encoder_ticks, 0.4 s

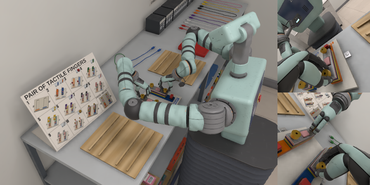R joints 89 45 -78 137 86 -117 143, 388 -45 919, 0 0 -100, 99 11 0, 17, tips 12 24 105, 18 53 105, 3 55 106. L joints 84 34 -63 73 159 -126 -55, 472 59 919, 0 0 -100, 93 37 0, 17, tips 12 -24 105, 18 -53 106, 4 -54 106. Torso joints 210. Base. Camera 11 926 1847, 36 -64 -68, -87 -50 1
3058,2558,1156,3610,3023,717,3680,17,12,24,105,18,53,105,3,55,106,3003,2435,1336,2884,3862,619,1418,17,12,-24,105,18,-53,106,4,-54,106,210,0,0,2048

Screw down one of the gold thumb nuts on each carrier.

2933,2661,1270,3615,2899,1034,3102,24,12,22,105,18,57,105,3,59,106,2927,2526,1397,3026,3680,894,1593,24,12,-20,105,18,-58,106,3,-59,106,210,0,0,2048
